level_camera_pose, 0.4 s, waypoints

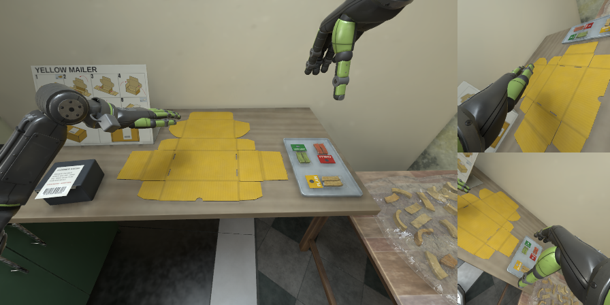R 173 131 354, 0 100 0, -5 0 100, 96, tips 15 -12 123, 21 106 124, 4 106 125, -13 107 122, -28 104 102. L -208 340 433, 15 98 13, -56 19 -81, 29, tips 55 -104 74, 26 -143 97, 4 -153 102, -18 -145 97, -39 -120 88. Base. Head -3 41. Camera 1354, 0 66 75, 100 0 0
R543533339500600500495500600096t500500500i500500500m500500500r500500500l500500500 L448585358515598513444519419029t500500500i500500500m500500500r500500500l500500500 B500500500 E500500

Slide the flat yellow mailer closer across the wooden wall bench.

L440614362521594526442533425029l500498497 E501499
